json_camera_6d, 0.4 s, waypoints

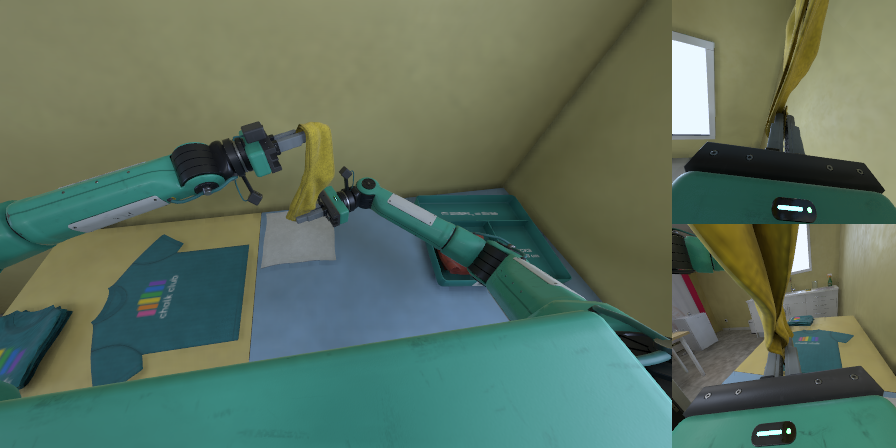R -97 -18 600, -89 35 -28, -45 -71 54, 4. L -60 -179 449, 90 -39 22, -43 -65 63, 4. Base. Head -8 52. Camera 726, 0 -61 -79
{"right": {"position": [-0.097, -0.018, 0.600], "rotation": [0.013, -0.608, -0.794, -0.446, -0.714, 0.539], "gripper": 0.004}, "left": {"position": [-0.060, -0.179, 0.449], "rotation": [0.106, 0.657, 0.746, -0.433, -0.645, 0.629], "gripper": 0.004}, "base": [0.000, 0.000, 0.000], "head": [-0.138, 0.907]}

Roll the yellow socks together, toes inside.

{"right": {"position": [-0.095, -0.023, 0.594], "rotation": [0.004, -0.611, -0.792, -0.450, -0.708, 0.544], "gripper": 0.000}, "left": {"position": [-0.060, -0.181, 0.448], "rotation": [0.289, 0.878, 0.382, -0.338, -0.280, 0.898], "gripper": 0.000}, "base": [0.000, 0.000, 0.001], "head": [-0.139, 0.907]}
